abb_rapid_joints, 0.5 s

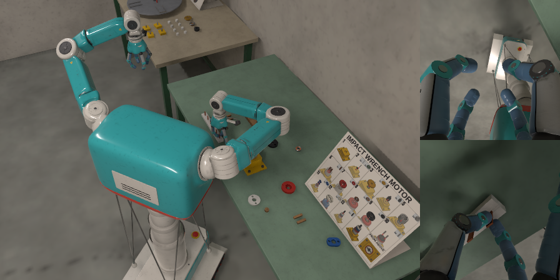R joints 82 39 -79 106 84 -82 -55, 406 -93 38, 0 0 -100, -76 65 0, 0, tips 0 -6 123, 94 0 111, 0 8 124, -96 0 108. L joints 103 77 -65 104 -63 108 20, 401 299 331, 0 -1 -100, 82 -57 1, 43, tips 0 28 123, 28 0 123, 0 -28 123, -29 0 123. Torso joints 403. Base. Camera -716 -613 1329, 61 31 -73, 44 -90 -2
T_ROB_R: MoveAbsJ [81.8,38.8,-79.4,106.5,84.2,-82.2,-55.4], vmax, fine, tool0;
T_ROB_R: g_MoveTo 0.5;
T_ROB_R: Set_thumb [0.0,-6.3,123.5];
T_ROB_R: Set_index [94.0,0.0,110.6];
T_ROB_R: Set_middle [0.0,7.5,123.8];
T_ROB_R: Set_ring [-96.4,0.0,108.2];
T_ROB_L: MoveAbsJ [103.0,77.5,-64.8,103.9,-62.8,107.7,20.4], vmax, fine, tool0;
T_ROB_L: g_MoveTo 43.1;
T_ROB_L: Set_thumb [0.0,28.3,123.1];
T_ROB_L: Set_index [28.3,0.0,123.0];
T_ROB_L: Set_middle [0.0,-28.2,123.0];
T_ROB_L: Set_ring [-28.6,0.0,123.5];
Set_torso [403.5];
Set_base [0.0,0.0,0.0];

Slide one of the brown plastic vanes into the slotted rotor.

T_ROB_R: MoveAbsJ [83.5,39.4,-79.3,106.8,86.0,-82.4,-55.4], vmax, fine, tool0;
T_ROB_R: g_MoveTo 0.0;
T_ROB_R: Set_thumb [0.0,2.4,118.1];
T_ROB_R: Set_index [88.2,0.0,115.3];
T_ROB_R: Set_middle [0.0,-6.9,114.5];
T_ROB_R: Set_ring [-90.4,0.0,113.2];
T_ROB_L: MoveAbsJ [102.9,77.5,-64.8,104.0,-62.9,107.6,20.4], vmax, fine, tool0;
T_ROB_L: g_MoveTo 43.5;
T_ROB_L: Set_thumb [0.0,28.5,123.2];
T_ROB_L: Set_index [28.7,0.0,123.1];
T_ROB_L: Set_middle [0.0,-28.5,123.0];
T_ROB_L: Set_ring [-29.1,0.0,123.8];
